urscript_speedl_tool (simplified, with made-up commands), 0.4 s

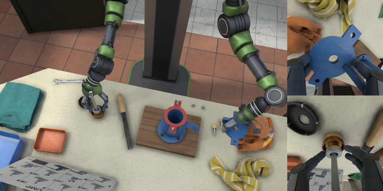R -214 1219 562, 11 89 -44, 98 -2 19, 47, tips 0 -32 146, 12 31 146, -12 32 147. L 388 1116 424, -19 98 -9, -92 -20 -33, 66, tips 0 43 143, 12 -41 145, -12 -39 145. Camera 1277, 1 89 46, 100 -1 0

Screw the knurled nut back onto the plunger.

right: speedl(in_tool([0.001, -0.004, -0.001, -0.23, -0.01, -0.45]), a=5)
right: rq_move(181)
right: set_thumb([0.000, 0.003, 0.000])
right: set_index([0.000, -0.020, 0.000])
right: set_middle([0.000, -0.022, 0.000])
left: speedl(in_tool([-0.001, 0.001, 0.000, 0.00, 0.00, 0.00]), a=5)
left: rq_move(151)
left: set_thumb([0.000, 0.000, 0.000])
left: set_index([0.000, 0.000, 0.000])
left: set_middle([0.000, 0.000, 0.000])
